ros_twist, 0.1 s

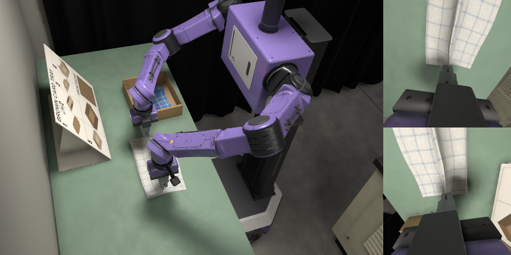R 493 15 64, -3 0 -100, 100 0 -3, 2. L 490 255 63, -3 0 -100, -100 0 3, 2. Base. Camera 699 940 1185, -26 -60 -75, -94 32 7

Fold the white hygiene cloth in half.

right_twist: {linear: {x: -0.047, y: -0.003, z: -0.034}, angular: {x: 0.00, y: 0.00, z: 0.00}}
right_gripper: {position: 0.003}
left_twist: {linear: {x: -0.043, y: 0.002, z: -0.041}, angular: {x: 0.00, y: 0.00, z: 0.00}}
left_gripper: {position: 0.003}
cmd_vel: {linear: {x: 0.000, y: 0.000}, angular: {z: 0.00}}
